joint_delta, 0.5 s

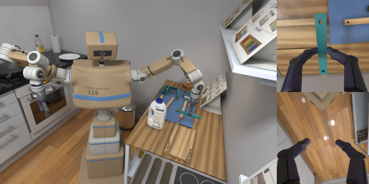R joints 153 46 -118 125 -84 43 124, 294 -311 257, 1 0 -100, 80 61 0, 62, tips 0 -40 146, 0 39 147. L joints 4 125 -26 96 -62 32 61, 235 620 152, 0 0 -100, -82 57 0, 15, tips 0 15 145, 0 -17 145. Torso joints 460. Base. Camera 1079 56 837, -85 17 -50, 16 98 7

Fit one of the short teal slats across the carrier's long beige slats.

R500500500501500500501500t500500500i500500500 L481476515510511471523485t500470482i500544470 B500500500
